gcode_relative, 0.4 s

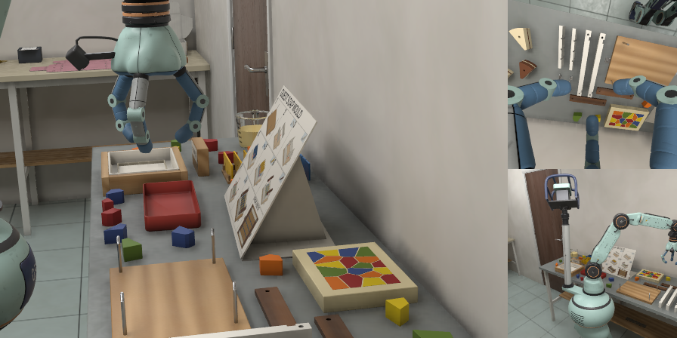R 288 -442 343, 0 1 -100, 38 93 0, 58, tips 0 -37 138, 32 18 139, -31 18 138. Base. Camera 182 -1499 586, 21 94 -26, 97 -23 -3

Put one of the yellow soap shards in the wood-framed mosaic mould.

G91 G1 X0.0 Y0.0 Z0.0 A0.0 B0.0 C0.0 S57.7
M100 (base) 17.7 -57.8 0.1
